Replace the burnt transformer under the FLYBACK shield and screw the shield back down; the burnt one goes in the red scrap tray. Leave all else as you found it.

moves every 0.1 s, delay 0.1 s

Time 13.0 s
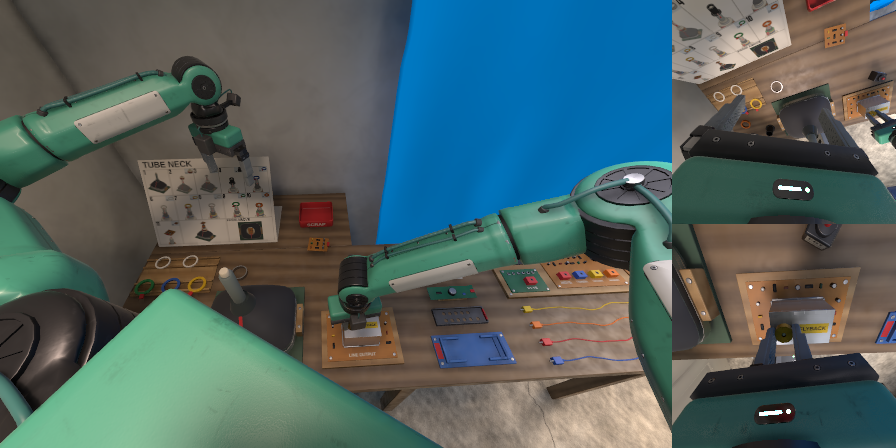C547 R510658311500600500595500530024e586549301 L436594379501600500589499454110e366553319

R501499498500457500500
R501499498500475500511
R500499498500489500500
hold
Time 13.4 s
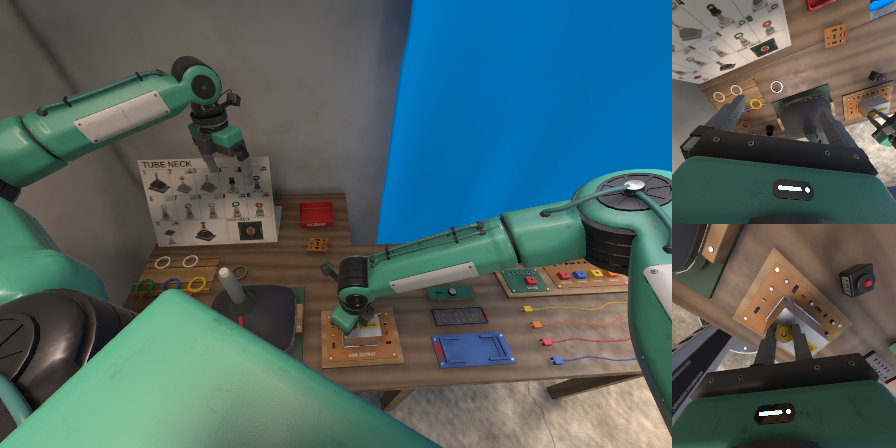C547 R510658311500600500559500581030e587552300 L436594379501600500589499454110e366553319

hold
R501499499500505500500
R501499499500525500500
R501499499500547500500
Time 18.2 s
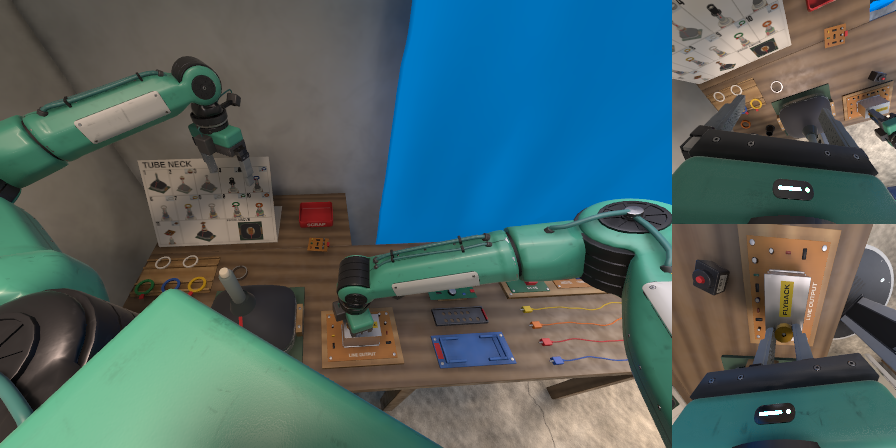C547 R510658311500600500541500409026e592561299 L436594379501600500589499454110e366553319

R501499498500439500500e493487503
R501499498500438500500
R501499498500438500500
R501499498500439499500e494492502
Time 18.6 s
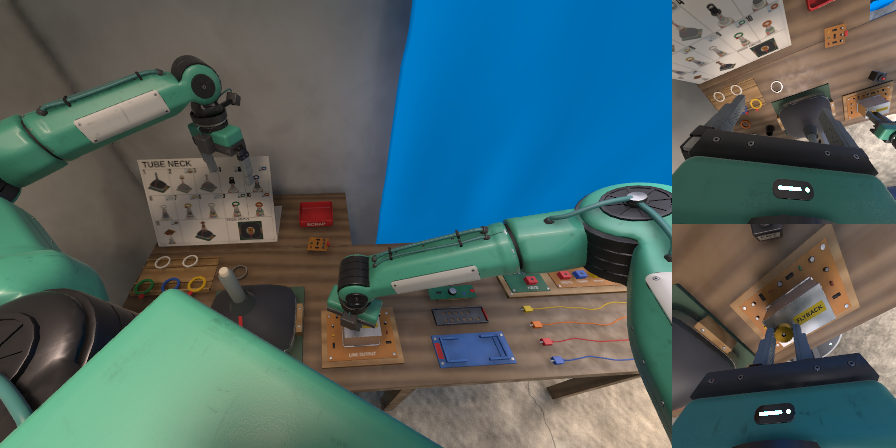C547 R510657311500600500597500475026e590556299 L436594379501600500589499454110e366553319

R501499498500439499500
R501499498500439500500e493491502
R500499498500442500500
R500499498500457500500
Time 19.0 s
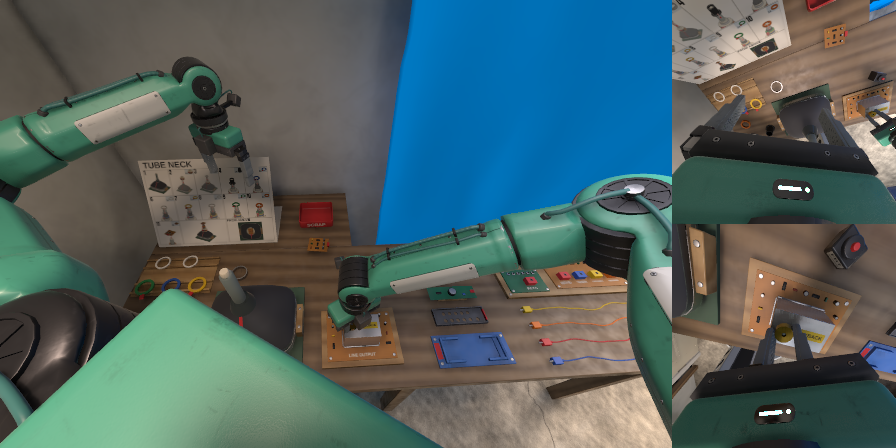C547 R510659311500600500580500559026e588553300 L436595379501600500589499454110e366553319

R500499498500475500510
R500499498500489500500
hold
hold
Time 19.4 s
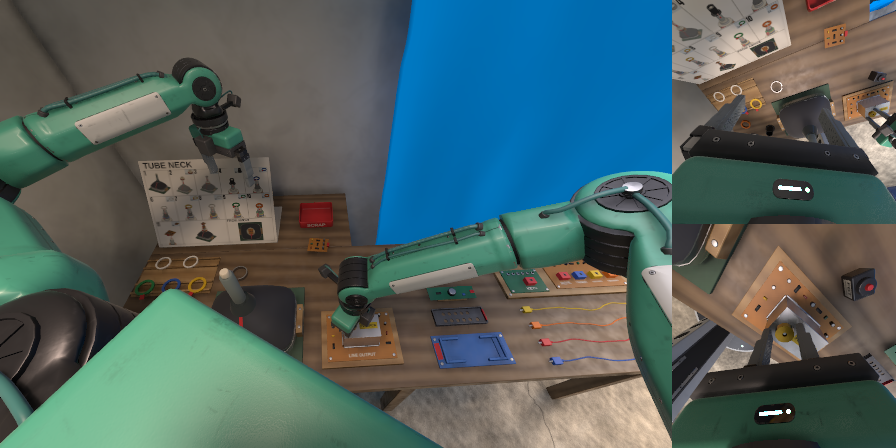C547 R510659311500600500556500583036e587552300 L436595379501600500589499454110e366553319

R501499500501505500500
R501499500501525500500
R501499499500547500500e503505499
R500499498500558500500 Le501502502
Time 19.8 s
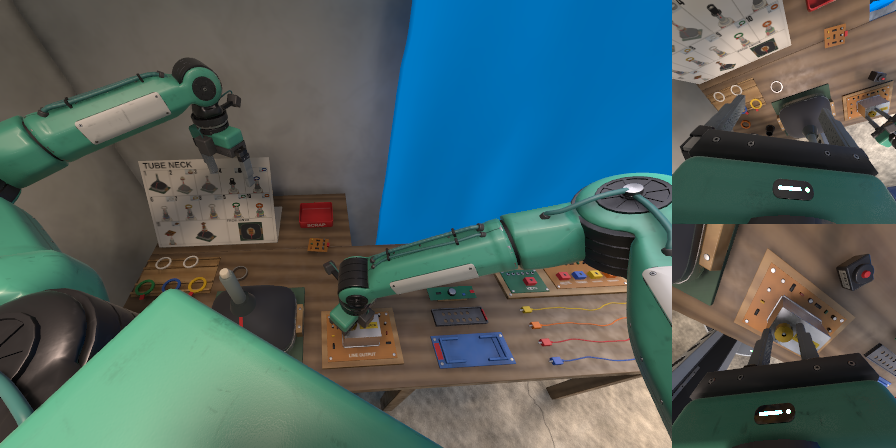C547 R510658311500600500568500573036e588553300 L436595379501600500589499454110e366553319

R500499499500560500500
R500499499501560500500
R501501498501560500500
R500499498500560501500e506510498
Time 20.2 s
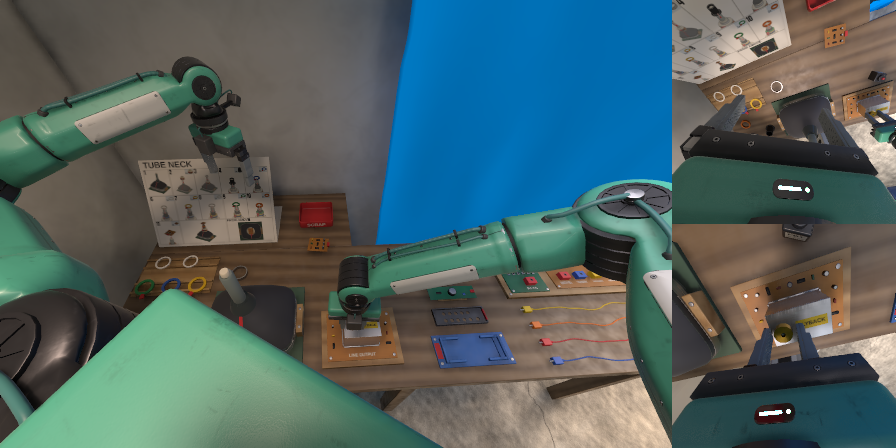C547 R510658311500600500599500485036e589555300 L436594379501600500589499454110e366553319

R500499499500560501500
R500499499500561500500
R500499499500561500500e504511498
R501499499500560500500
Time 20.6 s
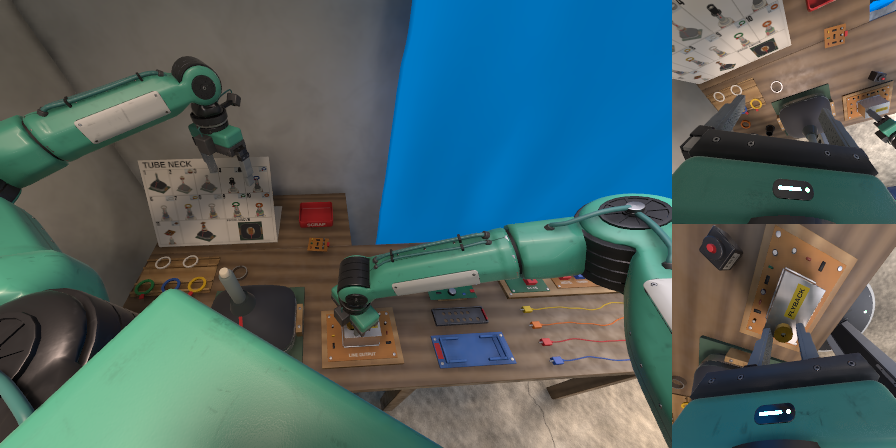C547 R510658311500600500551500414036e592559299 L436594379501600500589499454110e366553319

R501500499501560500500e504510498
R501500499500560500500
R500499498500560500500e503511498
R500499498500560500500
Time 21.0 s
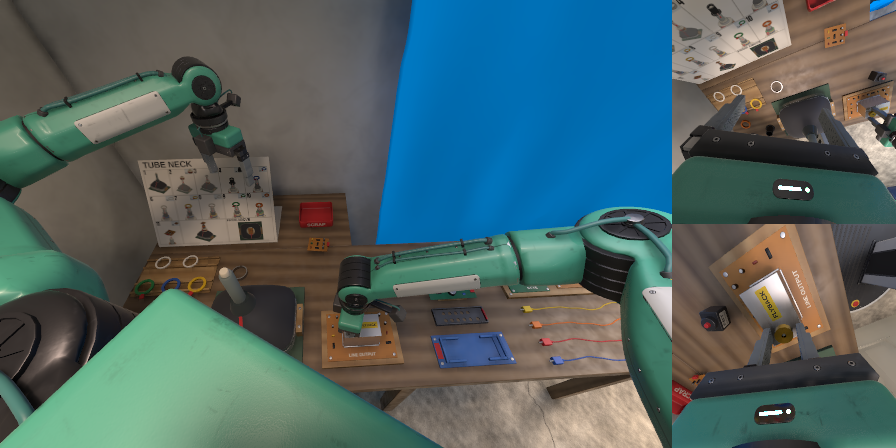C547 R510658312500600500466500406036e594564298 L436594379501600500589499454110e366553319

R500499499501560500500
R501499499501560500500e505515496
R501499499500561501500
R500500499500561501500e503515496
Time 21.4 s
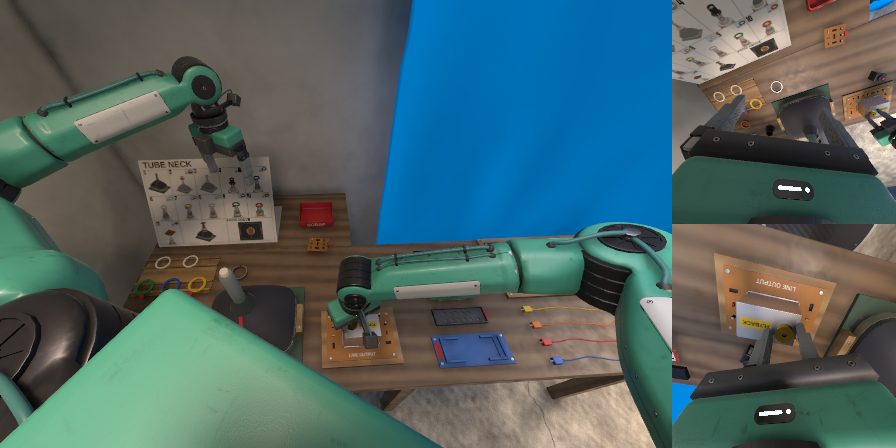C547 R510658311500600500406501466036e596569296 L436594379501600500589499454110e366553319

R500500499500560500500
R500499498501560500500
R501499498501560500500e504517494
R501500498500560500500
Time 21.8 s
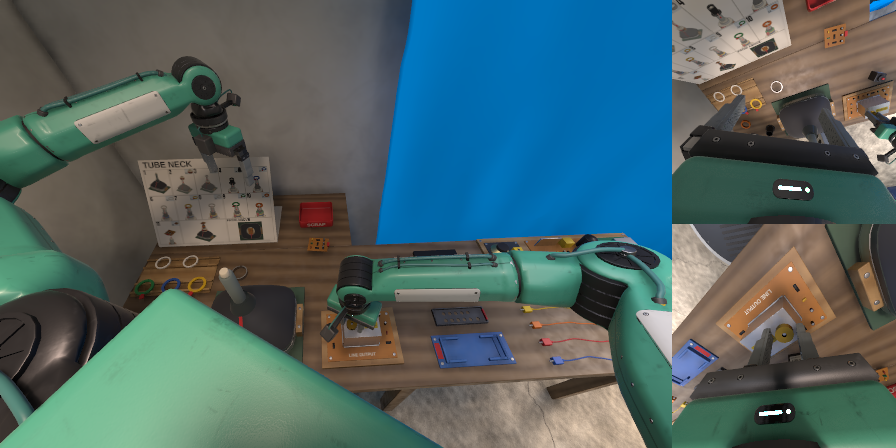C547 R510658311500600500414500552036e598576294 L436594379501600500589499454110e366553319

R500500499500557501465e502517494
R500500499501536500500
R501499499501513500500
R501499498500502500500
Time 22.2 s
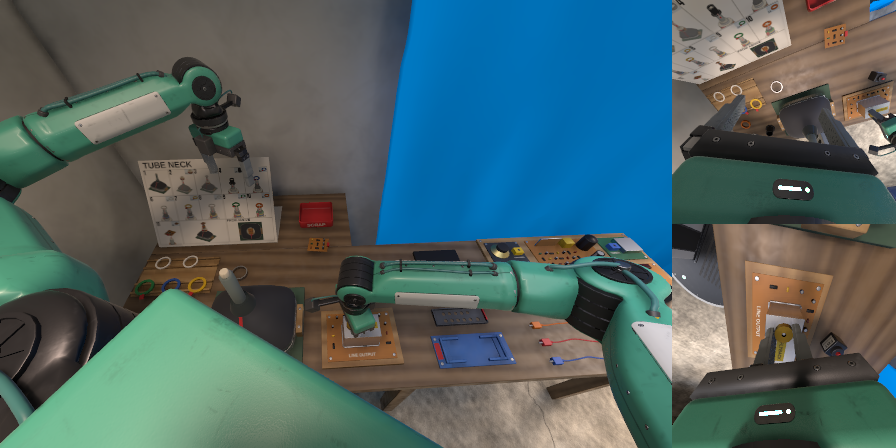C547 R510658311500600500463500593024e599583292 L436595379501600500589499454110e366553319

hold
hold
hold
R501499498500485500500
R501499498500469500500
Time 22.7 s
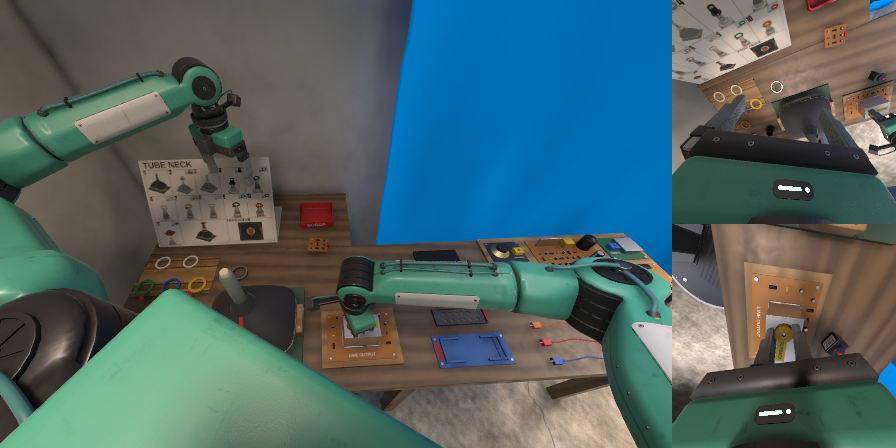C547 R510658312500600500462500593024e599583292 L436595379501600500589499454110e366553319

R501499498500454500500e497485506
R501499498500444500500
R501499498500439500500
R501499497500437499500e493481507
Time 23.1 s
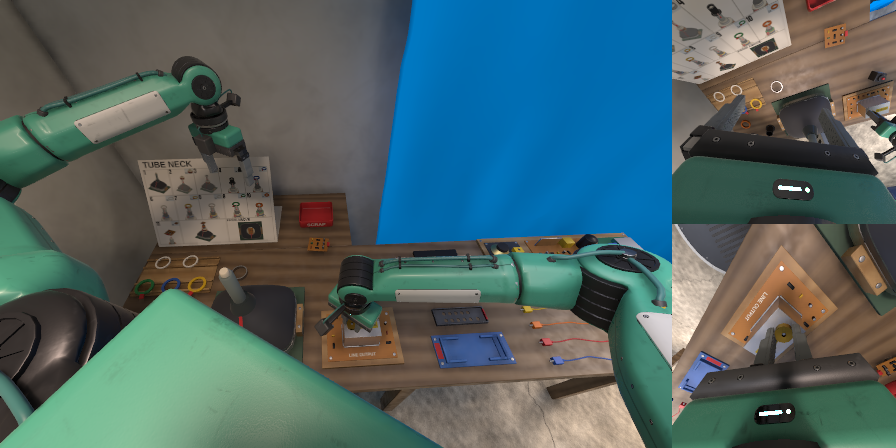C547 R510658312500600500412500547024e598577294 L436594379501600500589499454110e366553319

R501499497500437499500
R501499497500438499500e493482506
R501499497500438499500
R501499497500437499500
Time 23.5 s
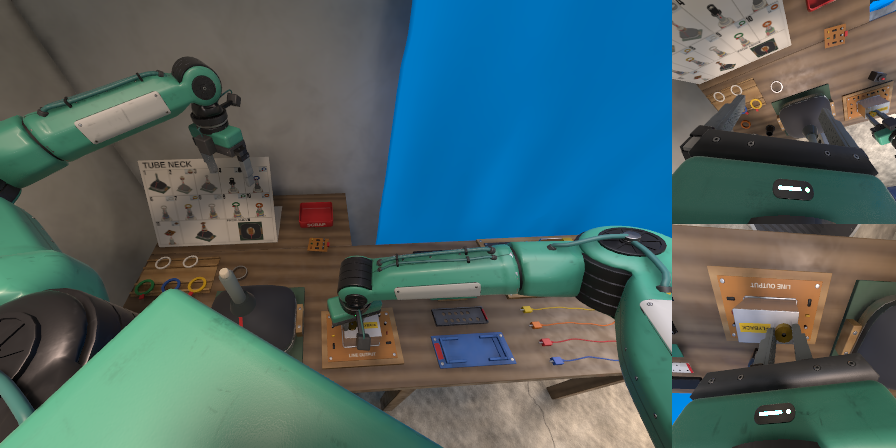C547 R510658312499600500408500461024e596571296 L436595379501600500589499454110e366553319

R501499497500437499500e493484505
R501499498500437499500
R501499498500438499500
R501498498500438499500e492487504
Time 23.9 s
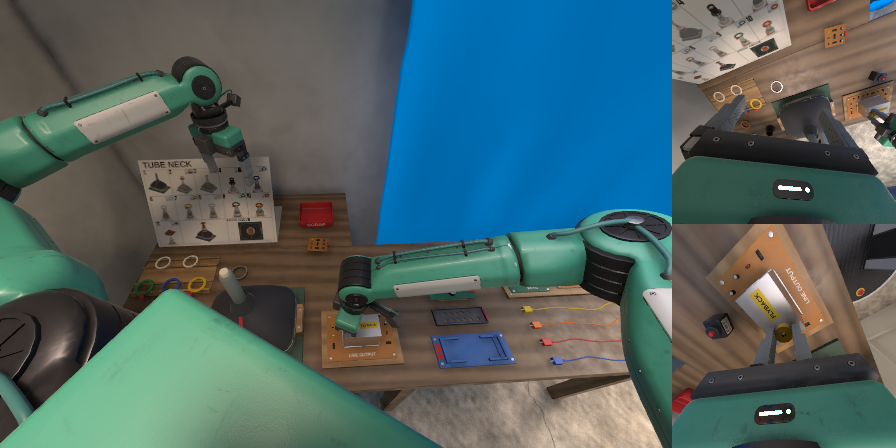C547 R510658312499600500474500403024e594564298 L436594379501600500589499454110e366553319

R501499498500438499500
R501499498501437499500e491486504
R501499498501438499500
R501498498500439499500
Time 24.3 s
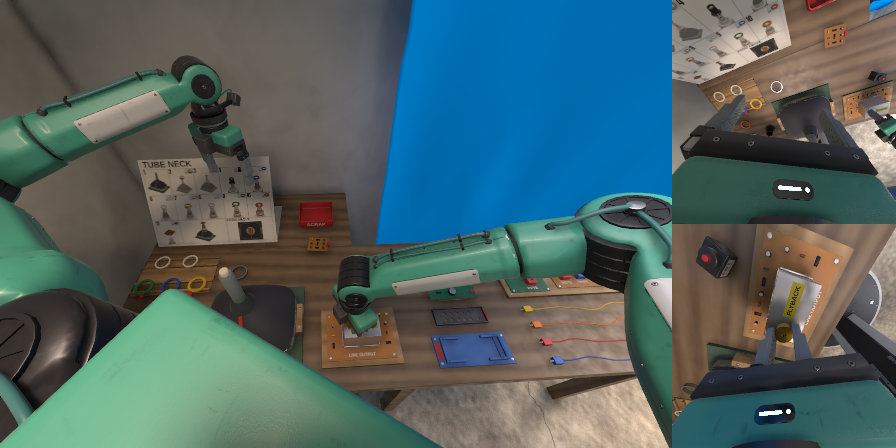C547 R510657311500600500560500420024e592559299 L436594379501600500589499454110e366552319

R501498498500439500500e493491502
R501498498500439500500
R501498498500438499500
R501498499500439499500e493492502
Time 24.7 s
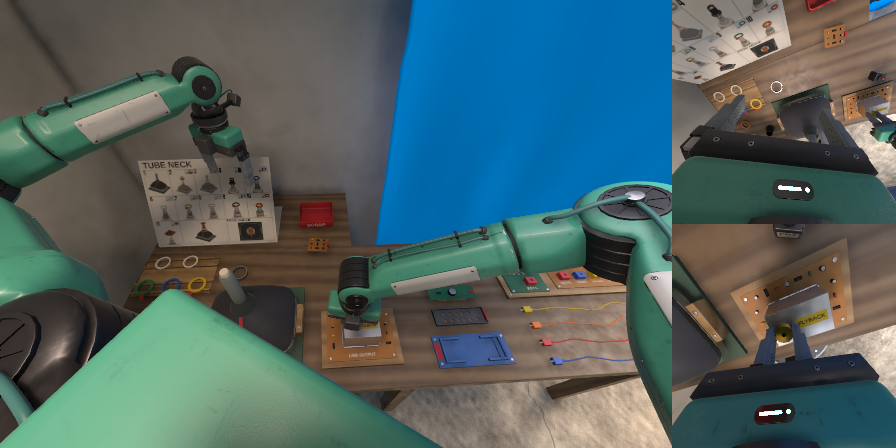C547 R510658311500600500600500497024e590555300 L436594379501600500589499454110e366553319

R501498499500439499500
R500498499500442499500
R500499498500457500500e496496501
R500499498500475500511
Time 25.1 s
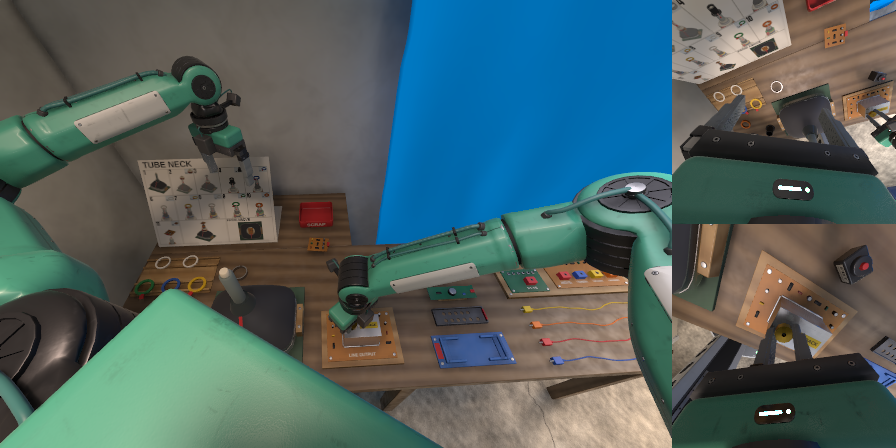C547 R510658311500600500568500573024e588552300 L436594379501600500589499454110e366553319

R500499498500489500500
hold
R501499499
R501499499500505500500
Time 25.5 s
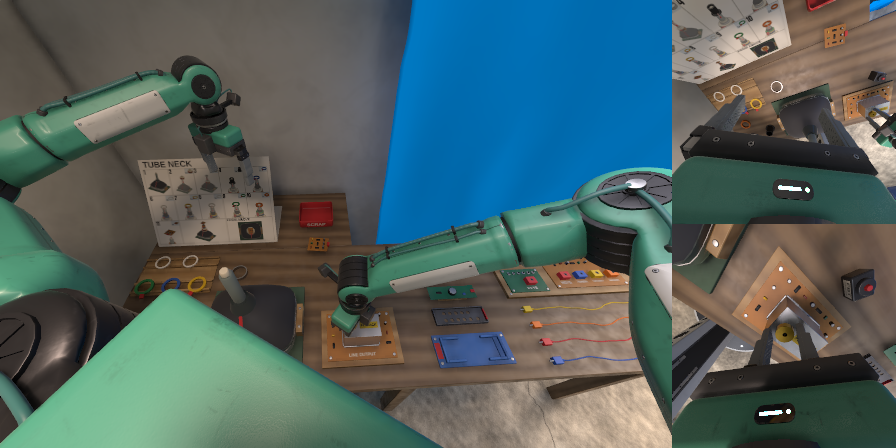C547 R510658311500600500556500583035e587551300 L436594379501600500589499454110e366553319

R501499499500525500500
R500499499501547500500e501504500
R500499499501558500500
R500499499500560500500
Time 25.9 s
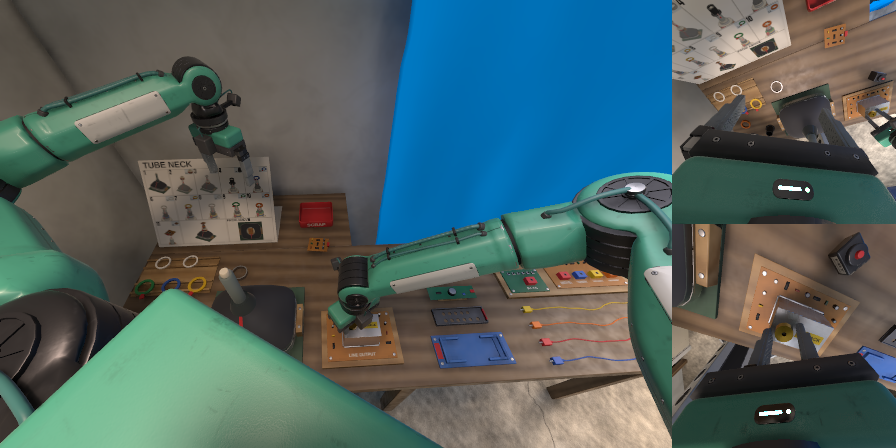C547 R510658311500600500587500549035e588553300 L436595379501600500589499454110e366553319

R501500499500560501500e504509499
R501500499501560500500
R501499499500561500500
R500499498500560500500e503508499
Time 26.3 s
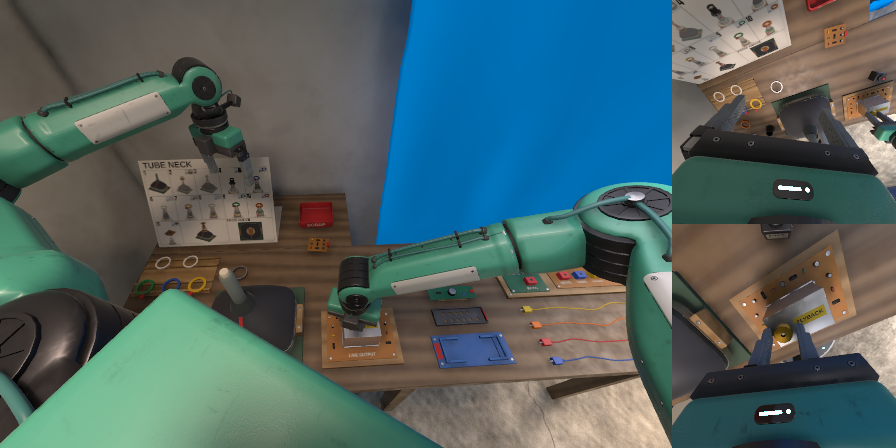C547 R510658311500600500593500464035e590556300 L436595379501600500589499454110e366553319

R500499499500560500500
R500499499501560500500
R501499499501561500500
R500499498500561501500e503511498
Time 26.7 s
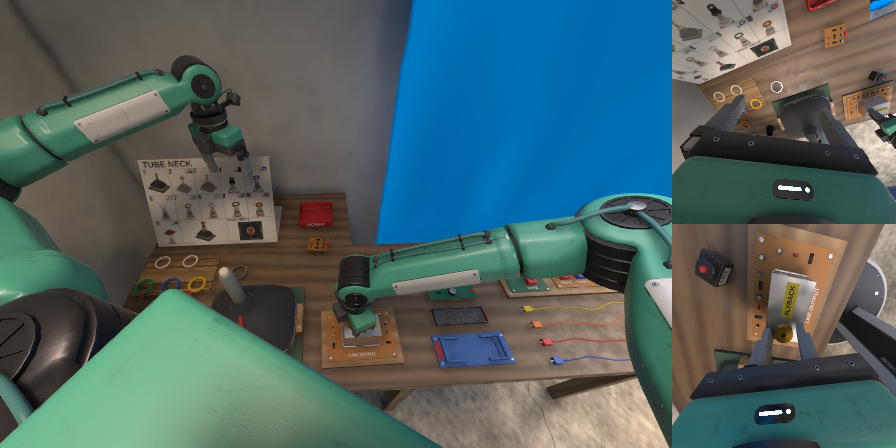C547 R510657311500600500531500405035e592559299 L436594379501600500589499454110e366553319

R500500498500560501500
R501500499500560500500
R501499499500560500500e504513497
R500499499500560500500
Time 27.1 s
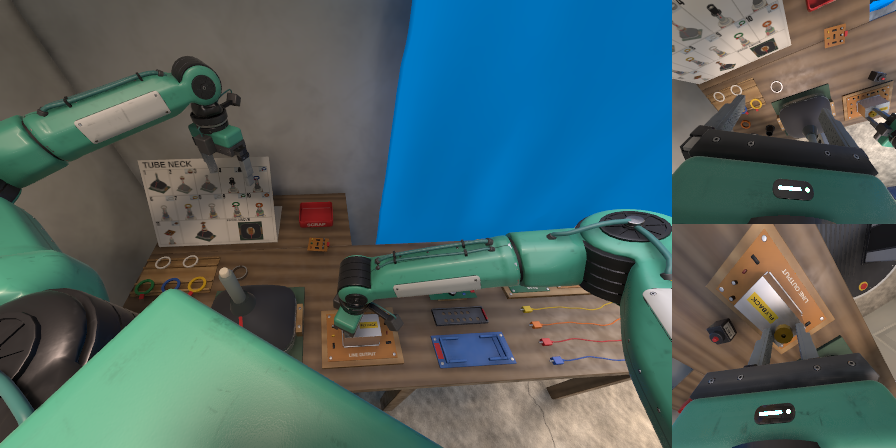C547 R510658311500600500446500416035e594564298 L436594379501600500589499454110e366553319

R500499499501560500500
R500500498501561500500e505515496
R501499499500560500500
R501499499500560501500e503514496
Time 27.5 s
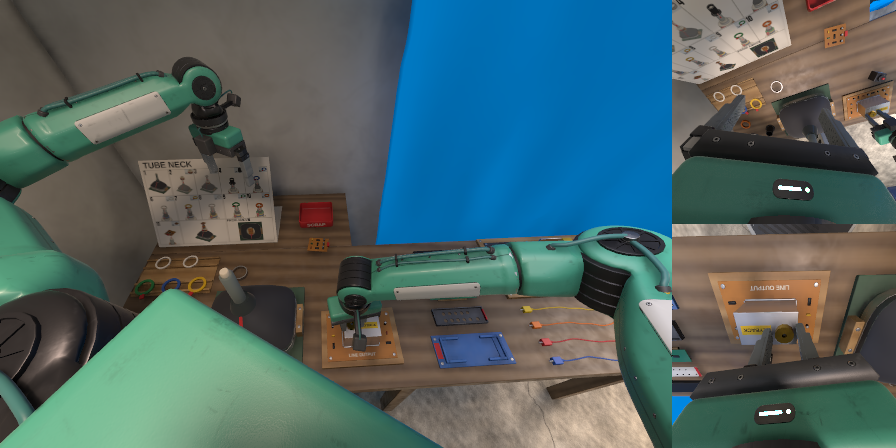C547 R510658311500600500403500477035e596571296 L436595379501600500589499454110e366553319

R501500499500560501500
R500499499501560500500
R500499498501560500500e503519494
R500499498501556500465
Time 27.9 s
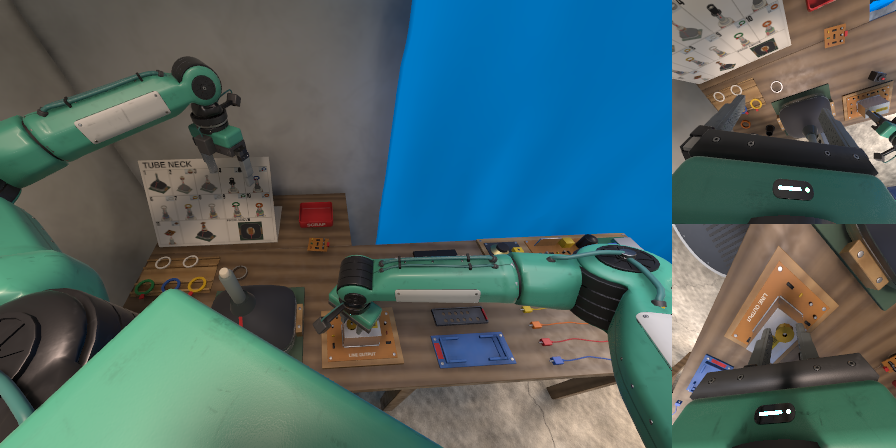C547 R510658312500600500428500569035e598577294 L436594379501600500589499454110e366553319

R501500498500536500500e500510497
R500500499500514500500
hold
hold
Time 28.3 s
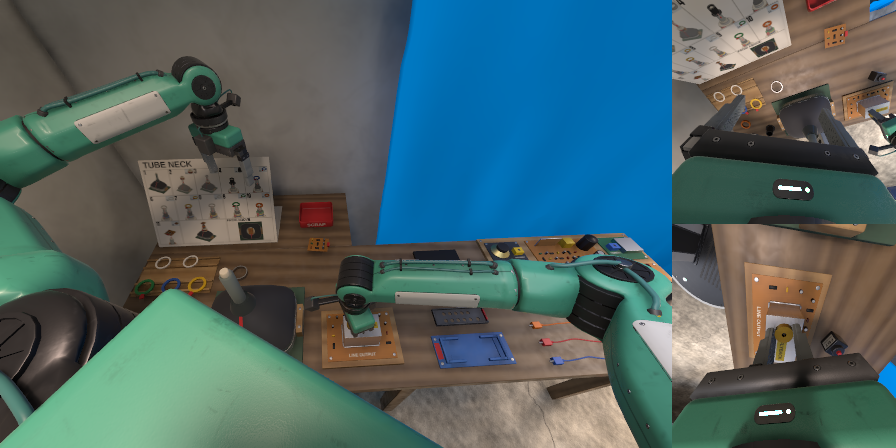C547 R510658312500600500464500593026e599582292 L436594379501600500589499454110e366553319

hold
R501500498500485500500
R501500498500469500500
R501500498500453500500e496484506
R501500498500443500500
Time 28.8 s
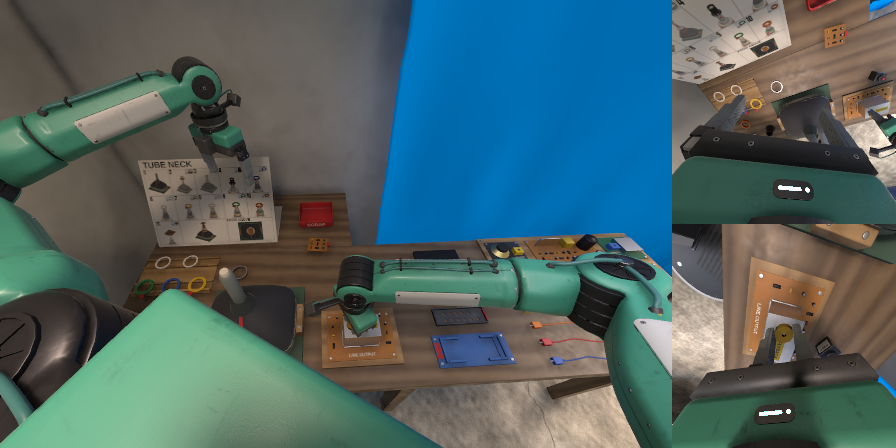C547 R510658312500600500446500584026e599580293 L436594379501600500589499454110e366553319

R501500498500439499500
R501500498500438499500e495483506
R501500498500438499500
R501500498500438499500e493482506
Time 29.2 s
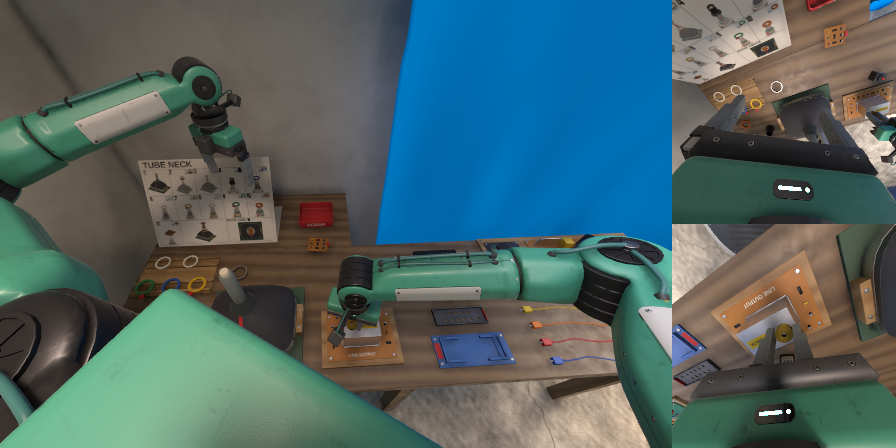C547 R510658312499600501401499515026e597573295 L436594379501600500589499454110e366553319

R501500498500438499500
R501500498500438499500
R501500498500439499500e491486505
R501500498500439499500
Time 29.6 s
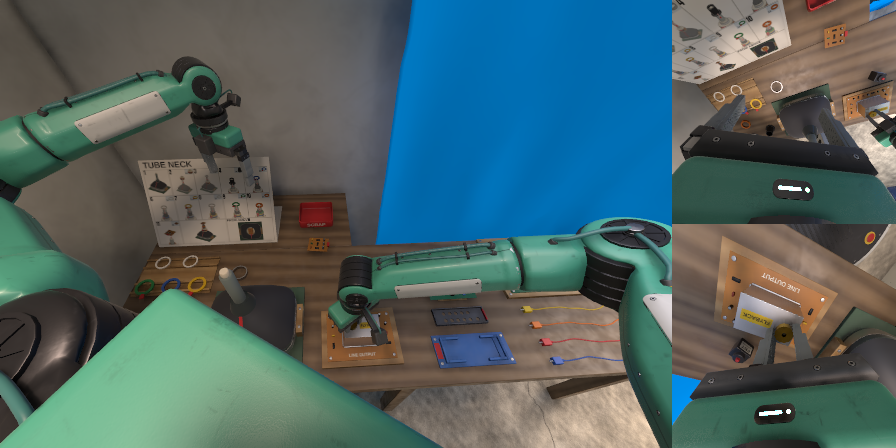C547 R510658312499600500427500431026e595567297 L436594379501600500589499454110e366553319

R501499498500438499500
R501499498500439499500e492487504
R501499498501439499500
R501500498501438499500
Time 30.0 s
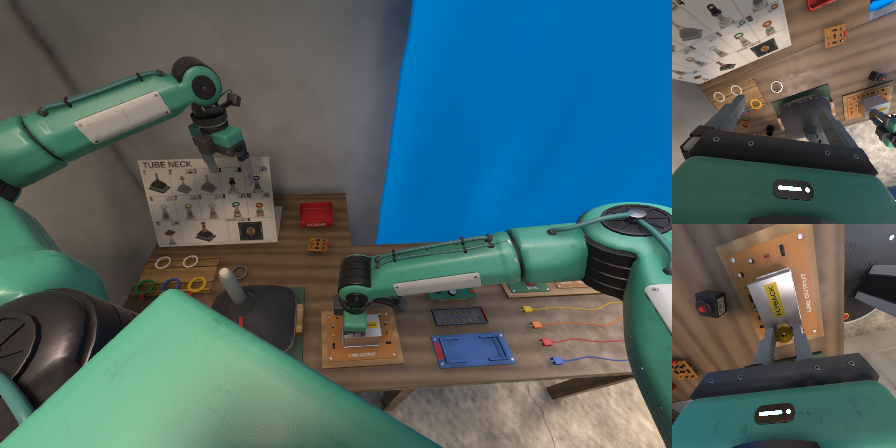C547 R510658311499600500508500400026e593561298 L436594379501600500589499454110e366553319

R501499498500439499500e492490503
R501499498500439500500
R501499498500438500500
R501499498500438499500e493492503
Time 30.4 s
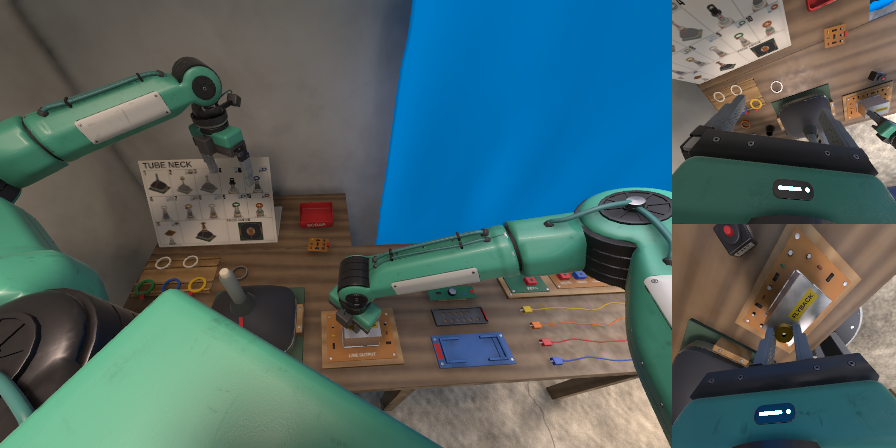C547 R510658312500600500583500444026e591557299 L436595379501600500589499454110e366553319

R501499498500439499500
R501499498500439499500e493492502
R501499498500439499500
R501499498500442499500e493492502
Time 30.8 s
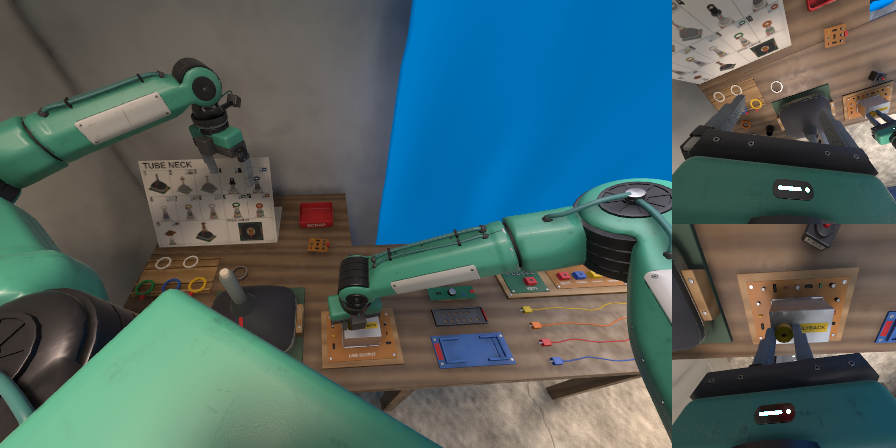C547 R510658312500600500595500530026e589553300 L436595379501600500589499454110e366553319

R501499498500458499500
R501500498500475500510
R501500498500489500500
hold
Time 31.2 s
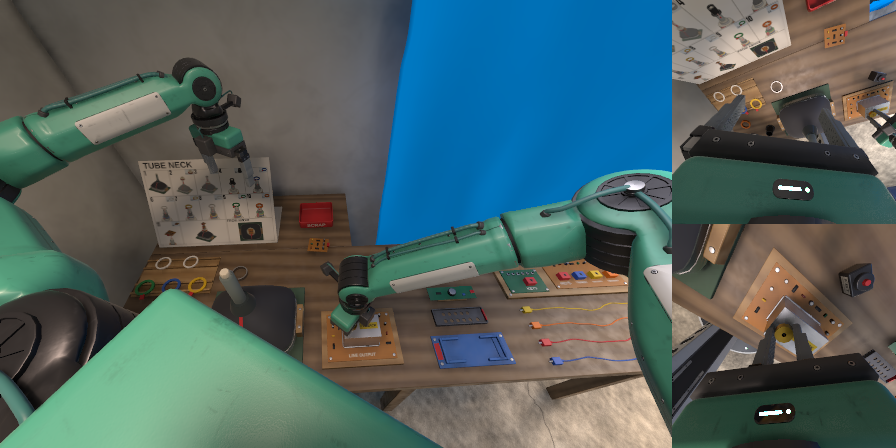C547 R510658311500600500559500581035e588552300 L436595379501600500589499454110e366553319

hold
R500499499501504500500
R500499499500525500500
R500499499500547500500e500505500
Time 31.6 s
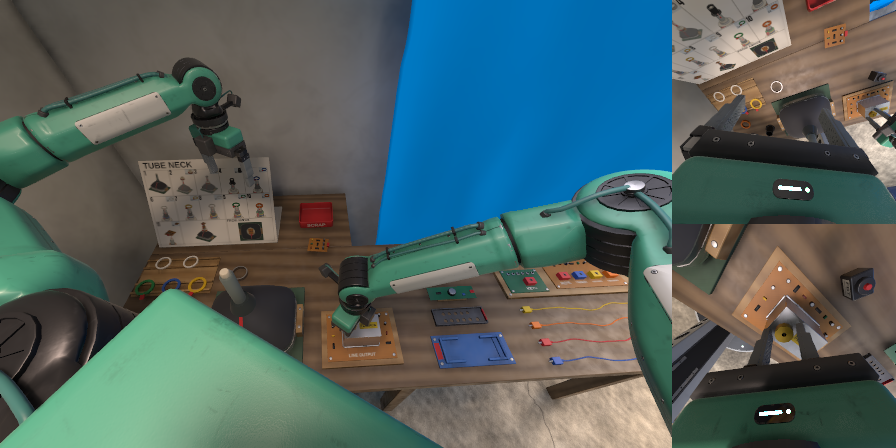C547 R510658311500600500557500582036e588552300 L436595379501600500589499454110e366553319

R501499499500558500500
R500499499501560500500
R500499499500560500500e503507499
R500499498500560500500
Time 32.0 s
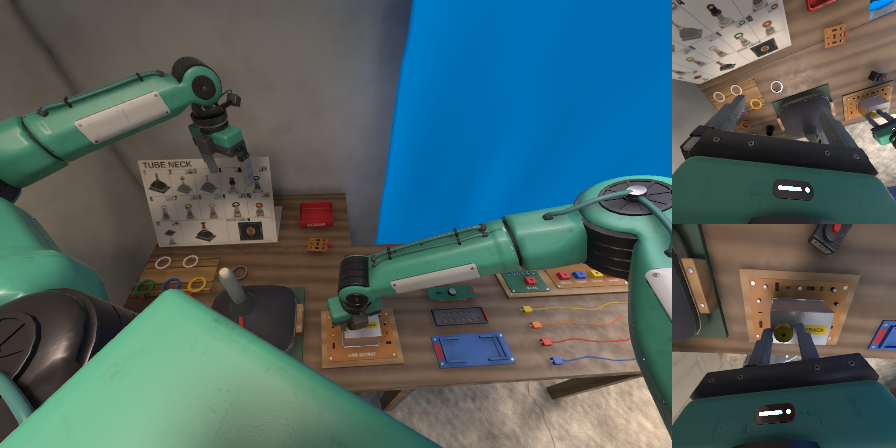C547 R510658312500600500598500518036e589554300 L436594379501600500589499454110e366553319

R501499499500560500500
R501499498501560500500e503509499
R501499499501561500500 Le501499501
R500499499500560501500
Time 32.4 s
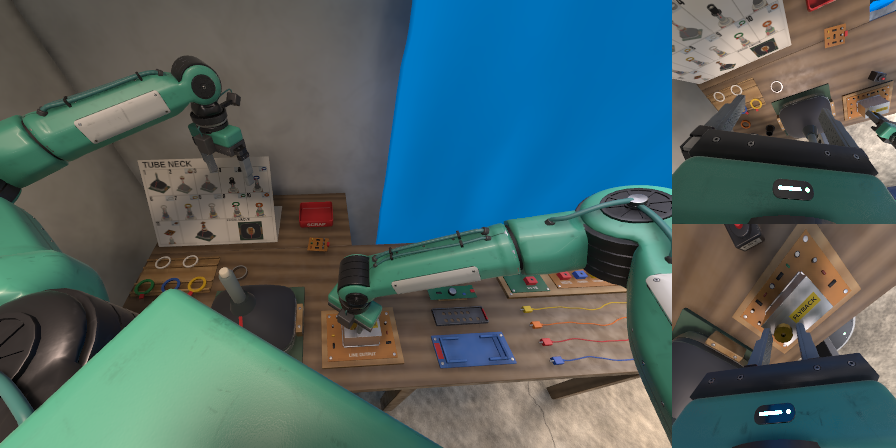C547 R510657311500600500576500435036e591556299 L436594379501600500589499454110e366553319

R500499499500560501500
R501501498500560500500
R500499499500561500500e503512498
R500500499500561500500
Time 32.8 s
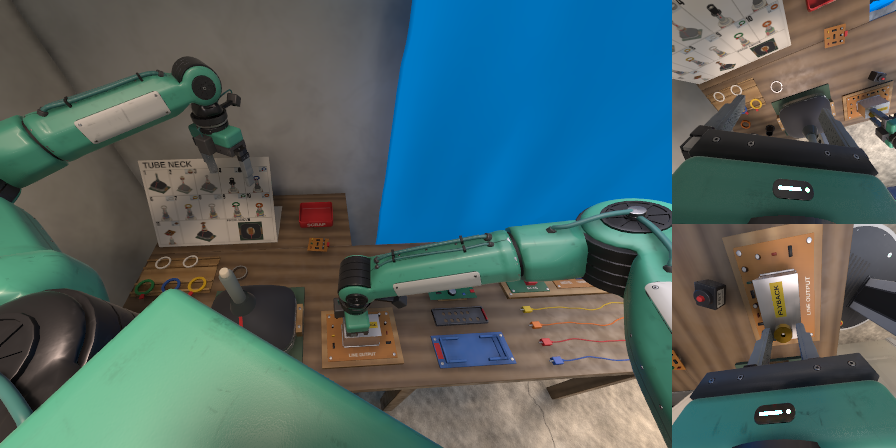C547 R510658311500600500510500400036e593562298 L436594379501600500589499454110e366553319

R500499499500560500500e505512497
R501499498500560500500
R501499499501560500500e504512497
R500500498501561500500
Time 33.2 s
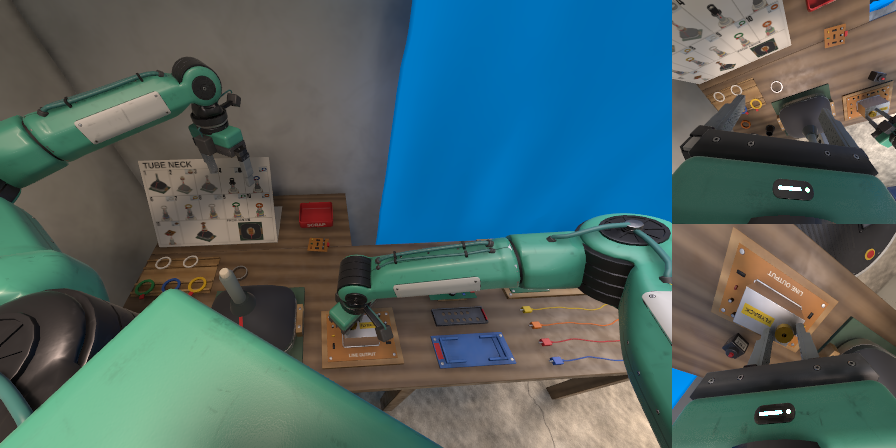C547 R510658311500600500422500438036e595567297 L436595379501600500589499454110e366553319

R500499499500561500500e505514496
R500499499500560501500
R501499499501560500500
R501500498501560500500e503517495
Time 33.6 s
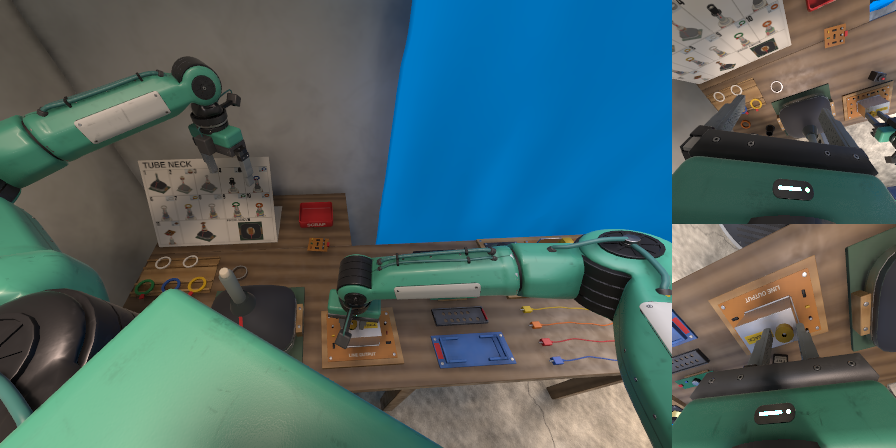C547 R510657312500600500402500521036e597573295 L436594379501600500589499454110e366553319

R501500499500560501500
R500499499500556501464e502515495
R500500499500536500500
R500499498500514500500
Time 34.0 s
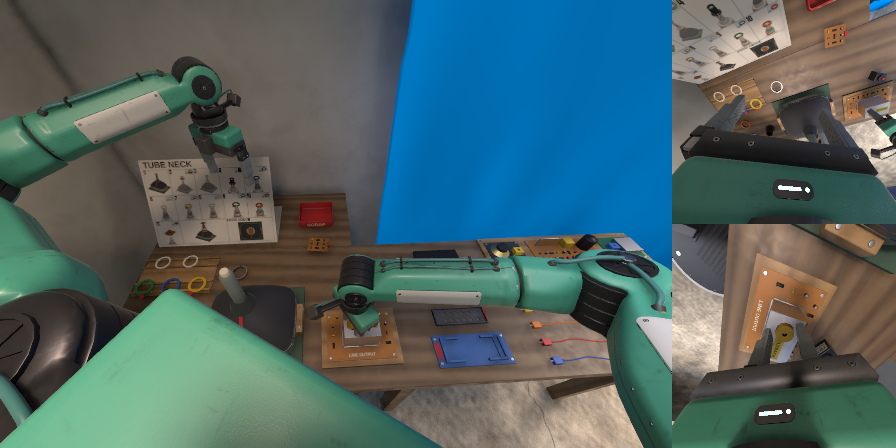C547 R510658312500600500453500588027e599580293 L436594379501600500589499454110e366553319

hold
hold
hold
R500499498500485500500
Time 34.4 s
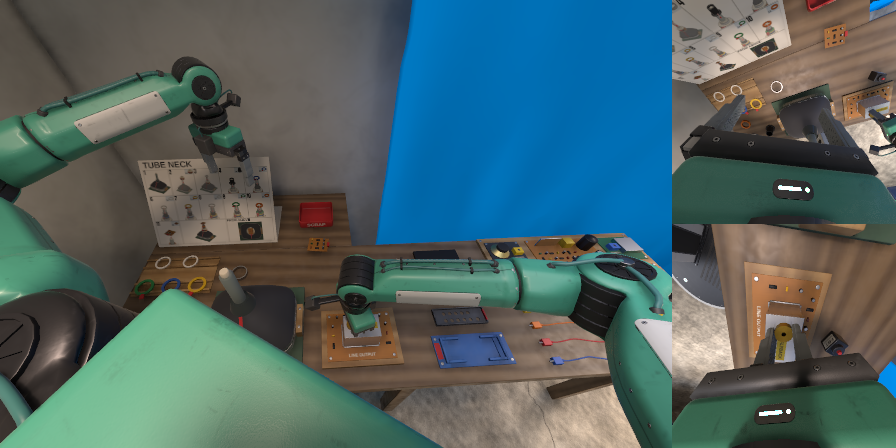C547 R510658312500600500464500593024e599581292 L436594379501600500589499454110e366553319

R500499498500469500500
R500499497500453500500e496484506
R500499497500443499500
R500499497500439499500
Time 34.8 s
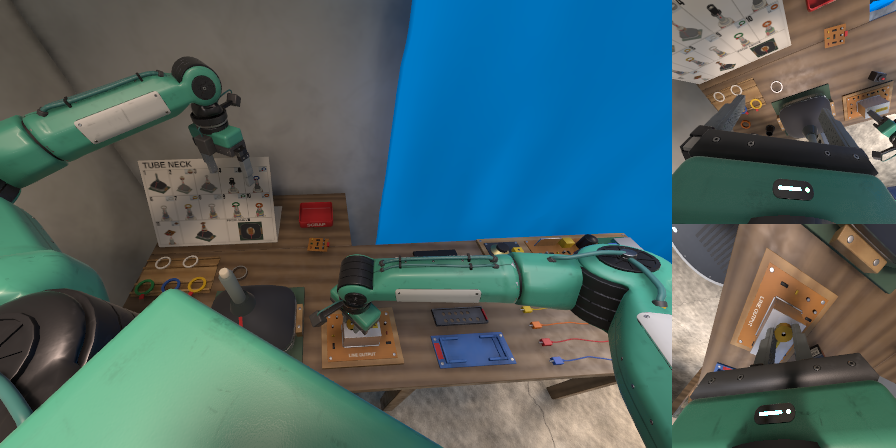C547 R510658312500600500424500565024e598577294 L436594379501600500589499454110e366553319

R500499497500438500500e496484505
R501499497500438500500
R501499497500438499500e495483505
R501499497500438499500
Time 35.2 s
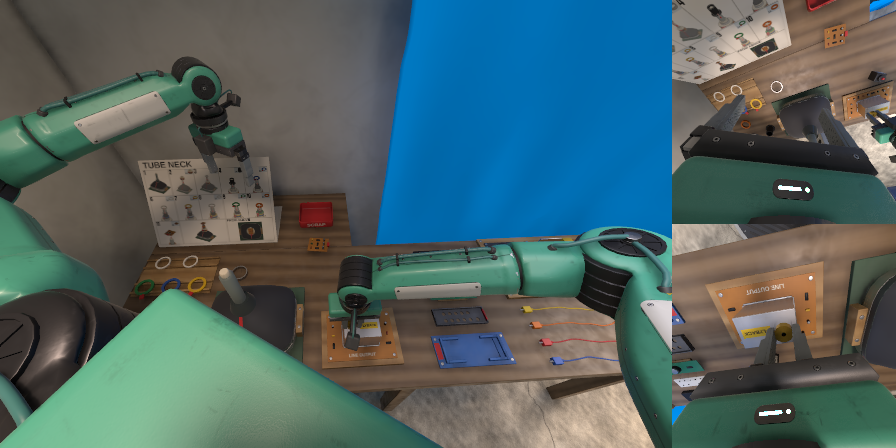C547 R510658312500600501402500482024e597571296 L436594379501600500589499454110e366553319

R501499497500437499500
R501499497500437499500e492484505
R502499497500438499500
R502499497500438499500
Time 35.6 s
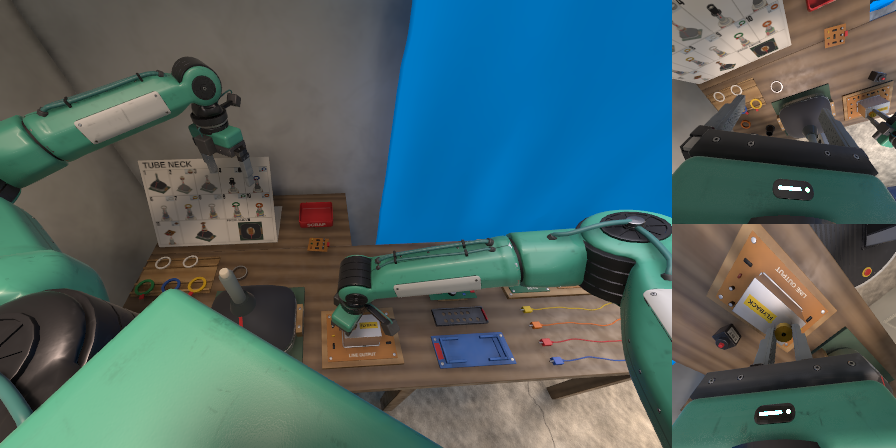C547 R510658312499600500454500411024e594565297 L436594379501600500589499454110e366553319

R502499498500438499500e494488503
R502499498500438499500
R502499498501438499500
R502499498501438499500e493489503
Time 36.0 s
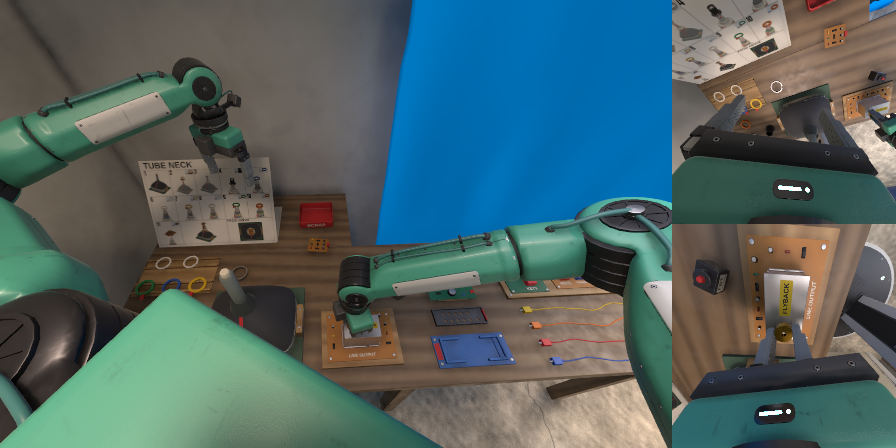C547 R510658311499600500540500408024e592560299 L436595379501600500589499454110e366553319

R502499499501437499500
R502499499501438499500e492489503
R501499499501438499500
R501499499501438499500
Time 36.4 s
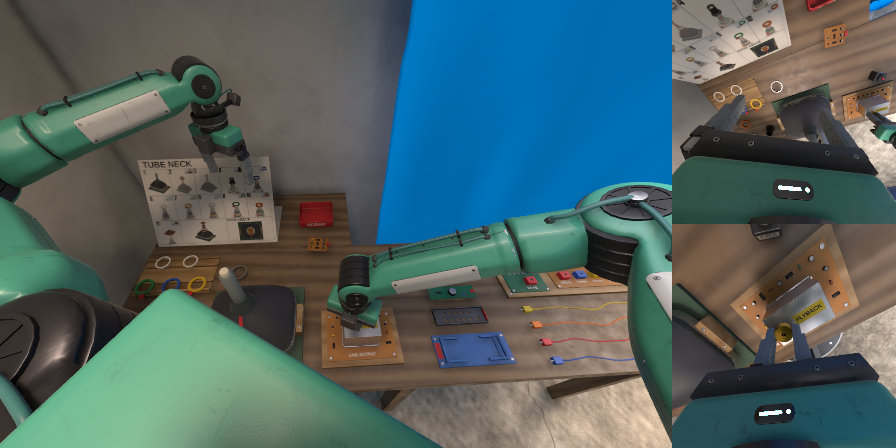C547 R510658311500600500597500475024e590556299 L436594379501600500589499454110e366553319

R501499499500439500500e493491502
R501499499500439500500
R500499499501442500500
R500498499501458500500
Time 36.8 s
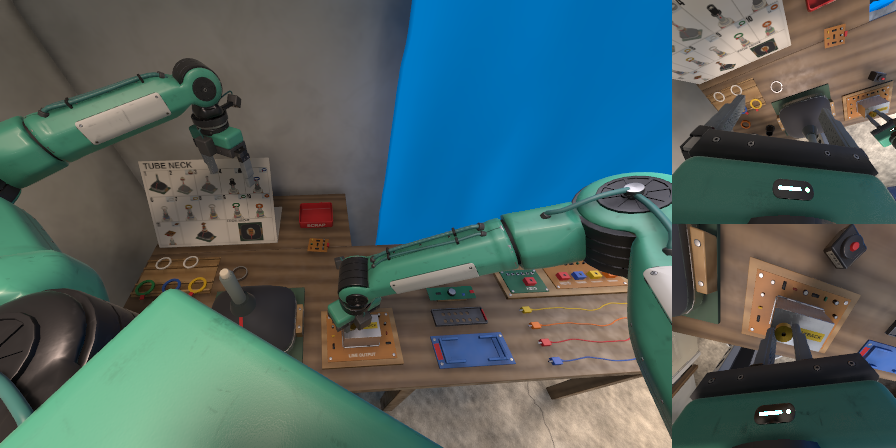C547 R510658311500600500580500560024e588552300 L436595379501600500589499454110e366553319

R500497499500476500500
R500497499500489500500
hold
hold
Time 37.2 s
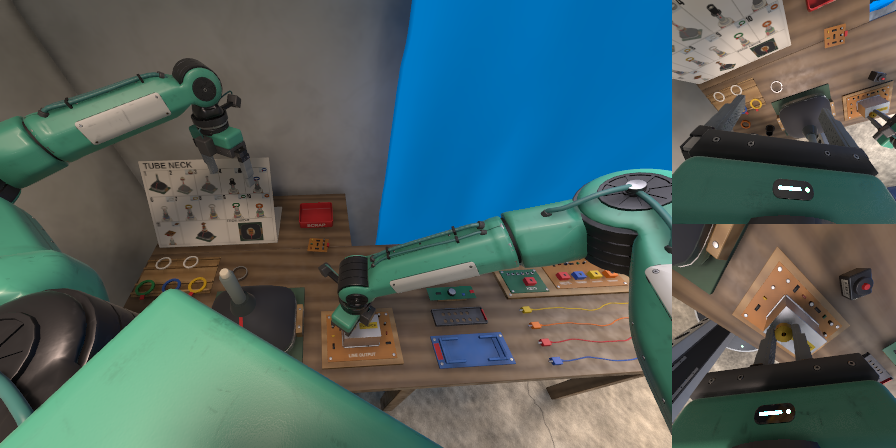C547 R510658311500600500557500582024e587551300 L436595379501600500589499454110e366553319

R500499499500500500500
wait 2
R502489500500502500500
R506480502500505500500
R519482511500516500500e518485493
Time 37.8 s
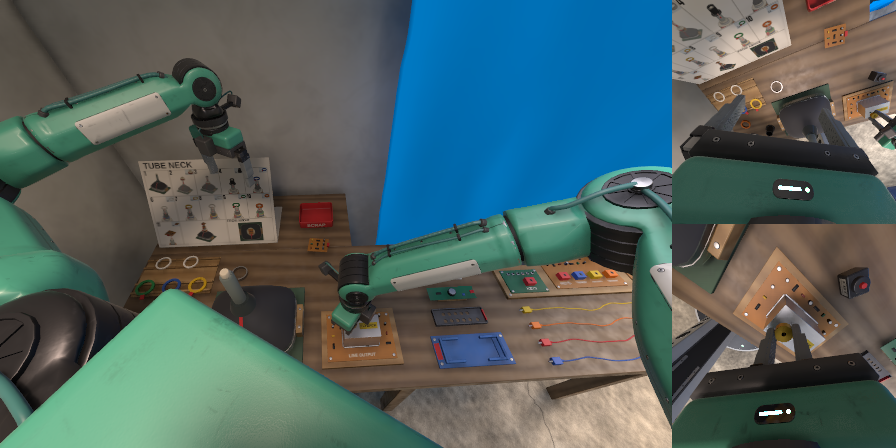C547 R511655312500600500558500581024e588551300 L436595379501600500589499454110e366553319

R533490521500528500500
R543498528500537500500
R548502530500541500500
R549506530501542500500e526503488
